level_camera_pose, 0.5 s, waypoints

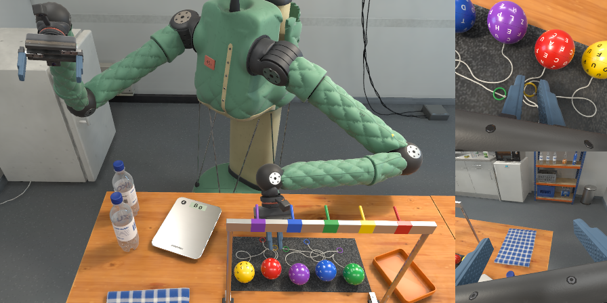R -413 407 747, 23 29 -93, -94 -19 -29, 110. L 157 916 630, 8 76 -65, -99 1 -12, 19. Camera 962, 1 65 76, 100 -1 0
R397602437523529407406481471110 L539729408508576435401501488019

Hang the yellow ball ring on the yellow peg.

R419619433527536411408483465104 L526693396481573435407507535015
